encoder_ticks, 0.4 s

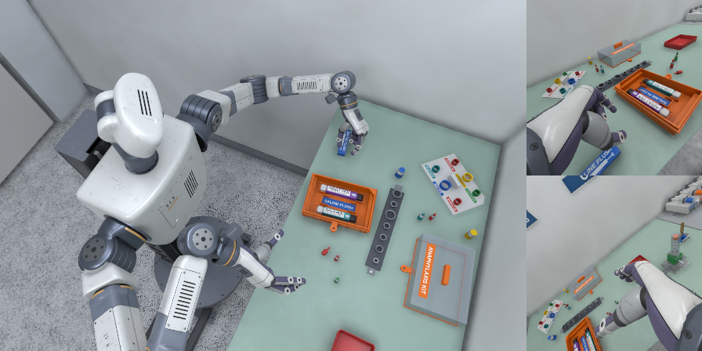R joints 106 42 -77 141 -121 93 -13, 457 -53 346, 50 70 -50, 71 -67 -22, 96, tips 15 -12 123, 21 106 124, 4 106 125, -13 107 122, -28 104 102. L joints 2 56 21 93 93 -80 -14, 476 445 99, -5 -46 -89, -95 28 -9, 24, tips 15 -20 124, 15 -74 125, 6 -43 74, -10 -40 66, -21 -39 60. Torso joints 687. Base. Camera 507 -263 1171, -21 41 -89, 91 41 -2
3254,2529,1176,3652,666,3108,1899,96,15,-12,123,21,106,124,4,106,125,-13,107,122,-28,104,102,2069,2682,2286,3107,3111,1139,1886,24,15,-20,124,15,-74,125,6,-43,74,-10,-40,66,-21,-39,60,687,0,0,2048

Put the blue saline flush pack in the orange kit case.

3254,2529,1176,3651,666,3108,1899,96,15,-12,123,21,106,124,4,106,125,-13,107,122,-28,104,102,1949,2662,2427,3076,3043,1185,2014,23,15,-20,124,15,-74,125,6,-44,73,-10,-41,65,-21,-39,59,687,0,0,2048
